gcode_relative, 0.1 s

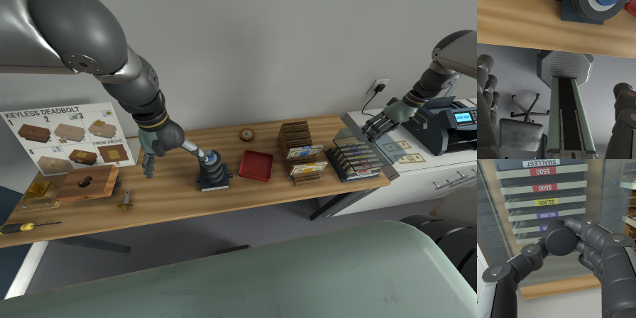R 475 -650 204, -1 12 -99, 2 99 12, 19, tips 0 -14 145, 23 18 149, 0 22 150, -23 33 147. L 397 106 312, 0 0 -100, 0 -100 0, 126, tips 0 76 145, 23 -74 147, 0 -74 147, -23 -74 147. Base. Camera 126 -16 678, 57 -10 -82, -18 -98 0

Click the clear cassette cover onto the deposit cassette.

T1 G91 G1 X-0.1 Y0.0 Z-2.9 A0.0 B0.0 C0.0 S4.0
